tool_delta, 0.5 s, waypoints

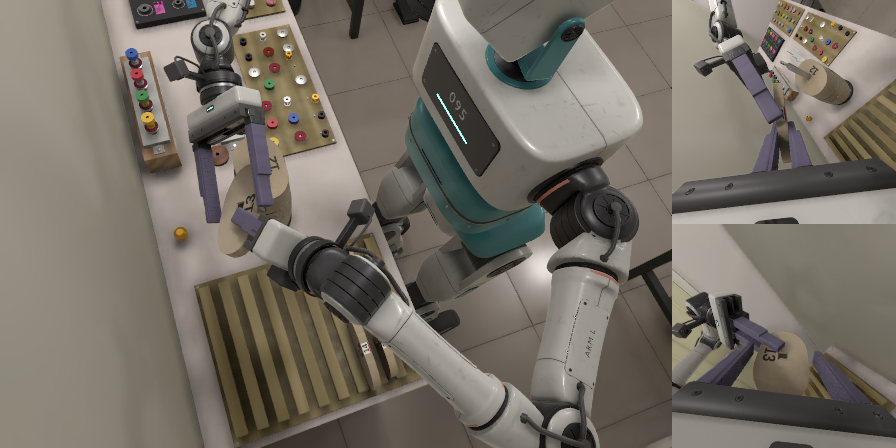R -89 696 322, 19 27 -94, -69 72 7, 109. L -73 692 299, -54 62 57, 71 70 -8, 15. Base. Camera 1057, 8 92 40, 100 -8 0

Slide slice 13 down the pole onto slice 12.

R500500500500500500476 L500500500500500500495
